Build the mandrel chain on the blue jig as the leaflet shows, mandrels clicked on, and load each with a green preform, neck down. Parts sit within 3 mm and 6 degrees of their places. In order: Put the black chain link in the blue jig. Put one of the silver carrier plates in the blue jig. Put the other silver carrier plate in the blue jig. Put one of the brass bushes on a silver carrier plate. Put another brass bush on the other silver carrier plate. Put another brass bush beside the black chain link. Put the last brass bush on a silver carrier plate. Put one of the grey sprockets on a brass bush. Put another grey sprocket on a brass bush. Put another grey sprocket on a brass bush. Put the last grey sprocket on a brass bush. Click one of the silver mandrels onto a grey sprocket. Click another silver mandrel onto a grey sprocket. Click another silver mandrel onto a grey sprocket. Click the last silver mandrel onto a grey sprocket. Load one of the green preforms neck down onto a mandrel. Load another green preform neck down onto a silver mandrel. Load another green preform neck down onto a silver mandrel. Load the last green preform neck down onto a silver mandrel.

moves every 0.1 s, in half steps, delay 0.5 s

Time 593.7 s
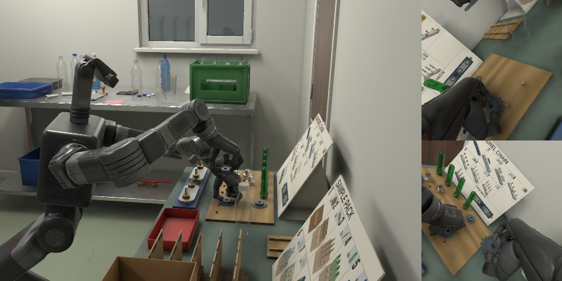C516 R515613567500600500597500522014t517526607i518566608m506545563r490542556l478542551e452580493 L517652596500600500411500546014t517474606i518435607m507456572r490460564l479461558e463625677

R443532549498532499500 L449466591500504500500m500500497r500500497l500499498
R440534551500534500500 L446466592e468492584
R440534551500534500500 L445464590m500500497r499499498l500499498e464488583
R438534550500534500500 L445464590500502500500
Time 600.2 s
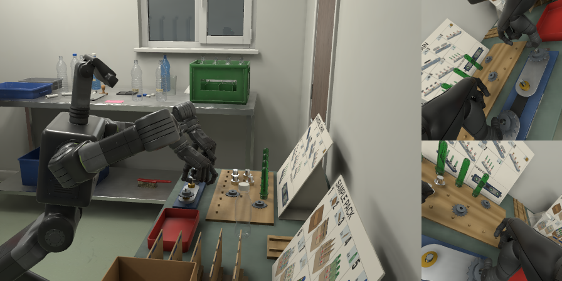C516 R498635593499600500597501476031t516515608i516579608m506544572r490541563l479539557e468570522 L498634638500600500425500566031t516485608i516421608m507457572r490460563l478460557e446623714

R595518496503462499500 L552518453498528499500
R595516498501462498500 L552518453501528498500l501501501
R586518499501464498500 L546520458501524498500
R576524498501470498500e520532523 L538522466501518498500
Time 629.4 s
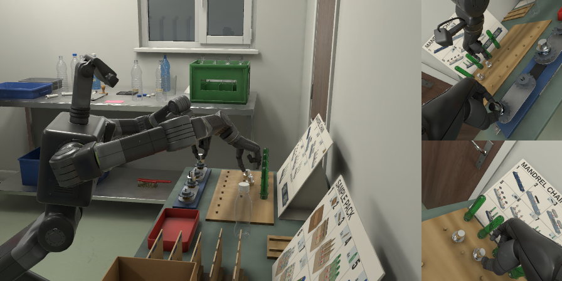C516 R540634640513599503597487522024t515520624i515574626m507544574r490540566l478539560e478581560 L492633670501600500411501546006t515468624i515439625m507455563r490457556l478458551e423620733

L496520499
L496506499
L496494499
L496486499
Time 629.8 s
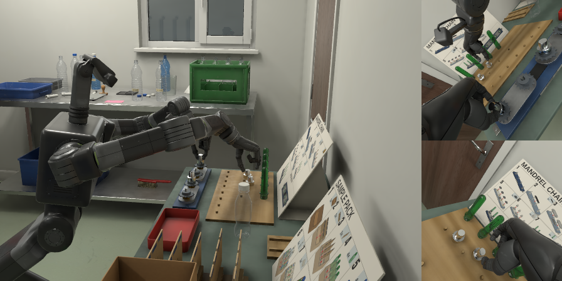C516 R540634640512599503597487522024t515520624i515574626m507544574r490540566l478539560e478581561 L492633670503600500411503546006t515468624i515439625m507455563r490457556l478458551e423620733

L497486497
L497486497
hold
Lt501480493i503520492
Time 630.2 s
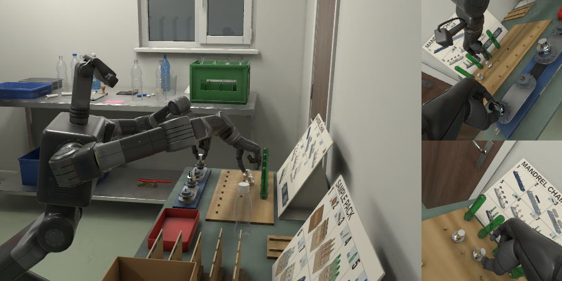C516 R540634640512599503597487522024t515520624i515574626m507544574r490540566l478539560e478581560 L492633670501600500411501546006t515468624i515439625m507455563r490457556l478458551e423620733

hold
R497508497t500505500i500494500 L497492497t501490497i502511497
R496530499 Lt501500500i500500501
R496544499t500505500i500493500 L499494497t500501500i500499500
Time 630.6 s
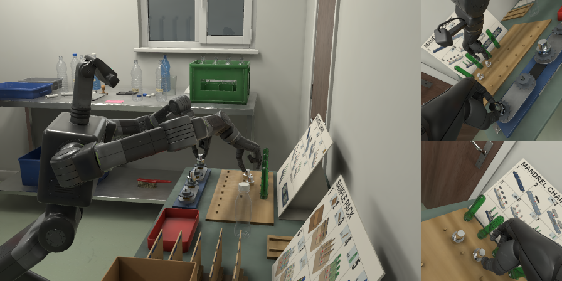C516 R540634640512599503597487522024t515520624i515574626m507544574r490540566l478539560e478581560 L492632670500600500411500546006t516468624i515438625m507455563r490457556l478458551e424619733

R498544499t499504500i500493500 Lt500502500i500499499
R501530498t499504500i500493500 Lt500502500i500499499
Rt500504500i501493500 Lt500502500i500498500
R499502497t500505500i501493500 Lt500508500i500492500m500501504r500502503l501502502
Rt500505500i500498499 Lt500509500i500491500r500503504l501503503
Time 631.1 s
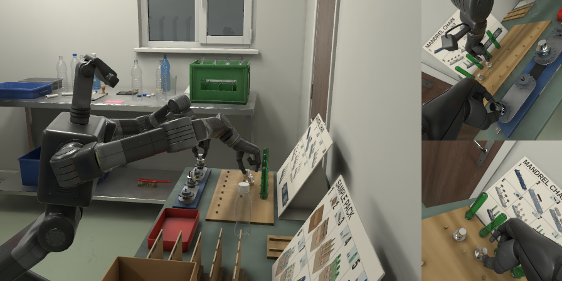C516 R540639640512599503597487522016t515525624i515568626m507544574r490540566l478539560e478583560 L492631670501600500411500546008t516469624i515436626m507455563r490457556l478458551e424619733

Rt501506498i501492497r500500499l501500499 Lm500502507r500502506l500502505
Rt501512496i502486495m500500497r500500497l501500497 Lm500500506r500500504
Rt502516494i504480493 Lm499500506r500500503
Rm500500497r500500497l501500497 Lr500500502l501500502
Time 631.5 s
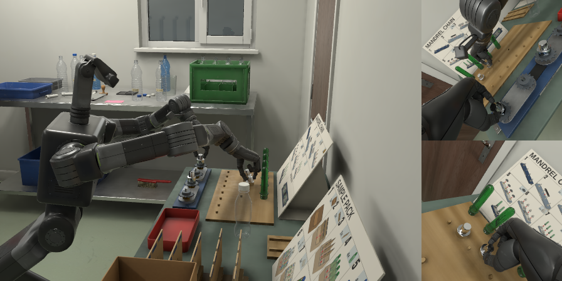C516 R540643640512599503597487522009t515528625i516561626m507544574r490540566l478539560e479585561 L492631670500600500411500546014t516473624i515433626m507456564r490458557l478459551e424619733

Rt502517495m500500497r500500497l501501497 Lm500500502r500500502
Ri501483493m500500497r500500497 Lr500500502l501500502
R499486497m500500497r500500497l500500498 Lr500500502l500500502
R499468497m500500497r500501497l500500498
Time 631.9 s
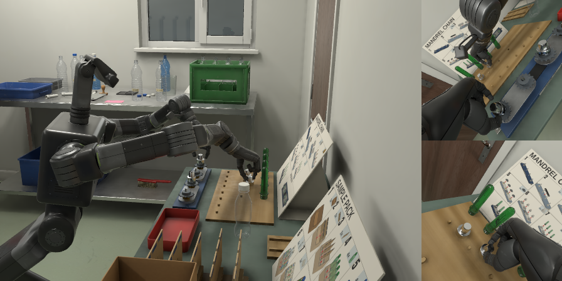C516 R540643640512599503597487522007t515530624i516560626m507544572r490540564l479539558e479585561 L492632670500600500411500546023t515479624i515426625m507457571r490459562l478461556e424619733

R481458486 L499486497
R447466467m500500497r500501498l500501498 L497468497
R421476451 L511452493500496500500
R409478441 L538448486500488500500
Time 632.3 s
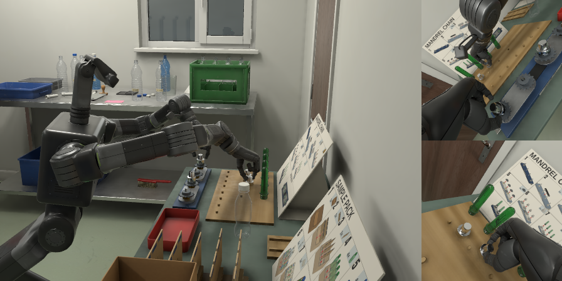C516 R540643640512599503597488522007t515529624i516559625m507544568r490540560l479540554e479585561 L492632670500600500411500546024t515480624i515426625m506457574r490460565l479461559e424619733

R408476438i503484494m500501498r500501499l500501499e481458427 L569466481500482500500
R408472438e476458434 L591496476500480500500
R411466437e473460433 L603518473500478500500
R414466434r499501499e471470430 L605530472501478498500
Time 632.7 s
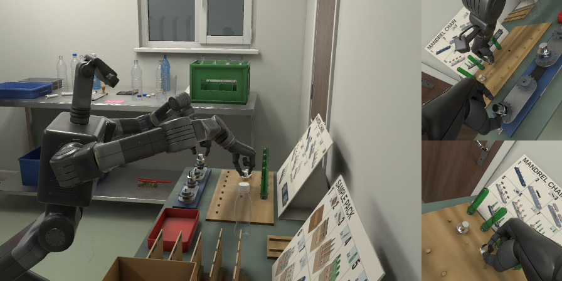C516 R531637635513599503597487522007t515529624i516559625m507544565r490541558l479540552e478578552 L493626670500600500411500545024t516480624i515426625m506457574r490460566l478461559e427617732

R415462430e466470427 L608526470501478498500
R414474427e465478429 L606530470501478498500
R415480423e462484426 L598530474501478498500
R415488422t503518494r500501500e461492423 L584534478501482496500
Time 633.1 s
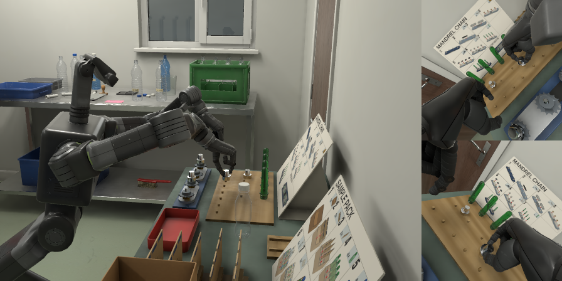C516 R513632622513599503597487522008t515529624i517559625m507545563r490541557l478541551e473570538 L510624666499600500405499533024t516480624i515426625m506457574r490460566l478461559e440615722

R422500428e464500432 L557528484501488496500
R431508439e470504442 L527514494
R450510457e479506460
R475506480e491504482 L497500501
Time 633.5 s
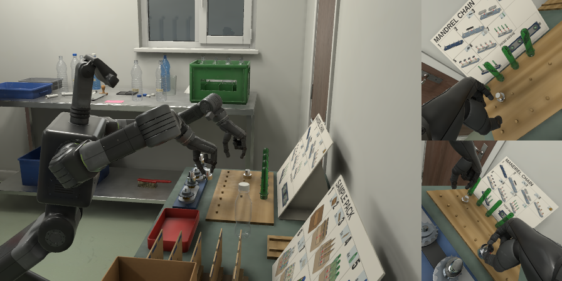C516 R496626608513599503597486522008t515529624i517559625m507545563r490542556l478541551e466565522 L532630660499600500402499518024t516480624i515426625m506457574r490460566l478461559e452615708

L497500501
hold
hold
hold
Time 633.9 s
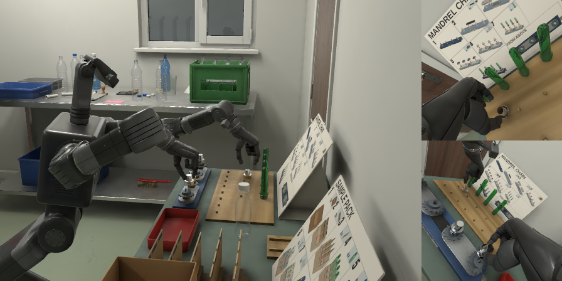C516 R483627596513599503597487522008t516529624i517559625m507545563r490543556l478541551e460565512 L539634658500600500401500512024t516480624i515426625m506457574r490460566l478461559e455615703

hold
R496496501
hold
hold
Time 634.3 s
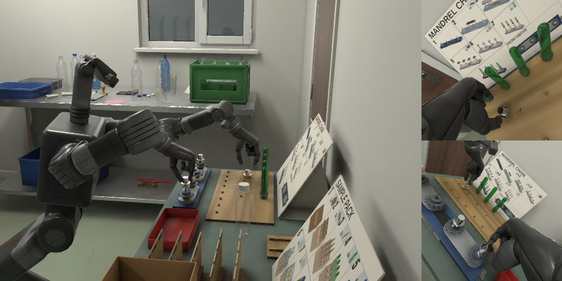C516 R482628594512599503597487522008t516529624i517559625m507545563r490543556l478541551e459566510 L539634658501600500401501512024t516480624i515426625m506457574r490460566l478461559e455615703

R497498501
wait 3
R501496503497500501500
R505498504495500503500t503518495
R503502503
R499506502
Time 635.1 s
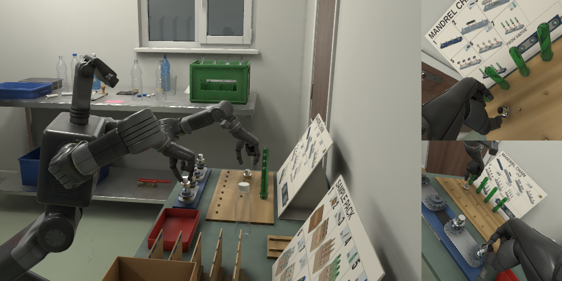C516 R482628595512599503597487522008t516529624i517559625m507545563r490543556l478541551e459566510 L539634658501600500401501512024t516480624i515426625m506457574r490460566l478461559e455615703

R498506499
R498506499
R498506499
R498510499
R498498499
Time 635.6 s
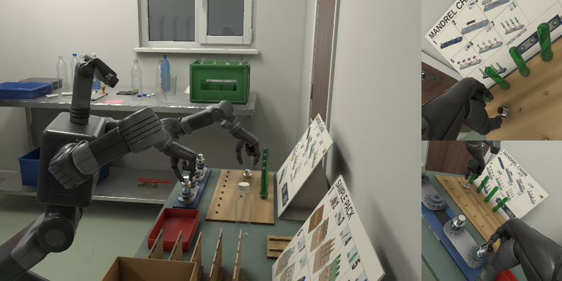C516 R483628595511599501597489522008t516529624i517559625m507545563r490543556l478541551e460565512 L539634658501600500401501512024t516480624i515426625m506457574r490460566l478461559e455615703

hold
hold
hold
hold
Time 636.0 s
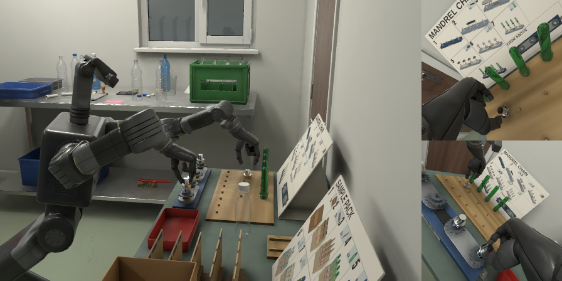C516 R483629595512599501597489522008t517529624i517559625m507545563r490543556l478541551e461566512 L539634658501600500401501512024t516480624i515426625m506457574r490460566l478461559e455615703

hold
hold
R498496499
R496492499
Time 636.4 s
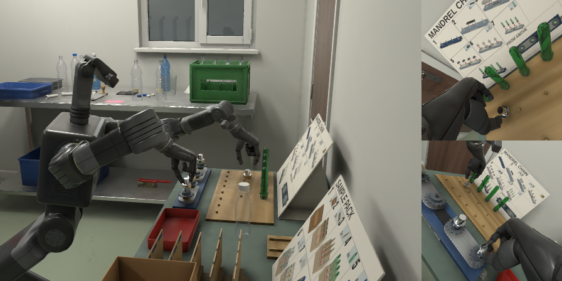C516 R483629595511599501597489522008t517530624i517559625m507545563r490543556l478541551e461566512 L539635658501600500401501512024t516480624i515426625m506457574r490460566l478461559e455615703

R497490497
R495492496
hold
R496502499
R498506499
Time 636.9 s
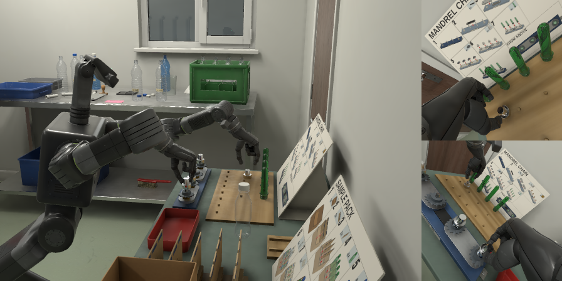C516 R483629595511599501597489522008t517529624i517559625m507545563r490543556l478541551e460566512 L539634658501600500401501512024t516480624i515426625m506457574r490460566l478461559e455615703

R498508499
R497506501
R497508501
R497508501
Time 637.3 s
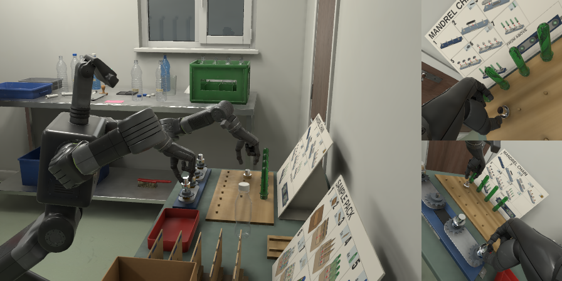C516 R482628595511599501597489522008t517529624i517559625m507545563r490543556l478541551e460566511 L539634658501600500401501512024t516480624i515426625m506457574r490460566l478461559e455615703

R498508499
hold
hold
R496512501
